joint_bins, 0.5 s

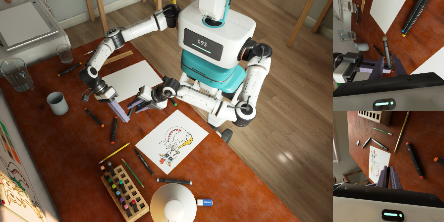R joints 74 35 -63 67 109 -83 29, 569 -120 103, -4 67 -74, -5 -74 -67, 12. L joints 81 19 -79 96 75 -57 -72, 508 -120 122, 26 -62 -74, -42 62 -67, 34. Torso joints 240. Base. Camera 1034 441 1133, -48 -34 -81, -60 80 2

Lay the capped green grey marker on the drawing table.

129 130 128 140 121 130 118 0 131 136 132 137 134 124 129 73 128 128 128 128
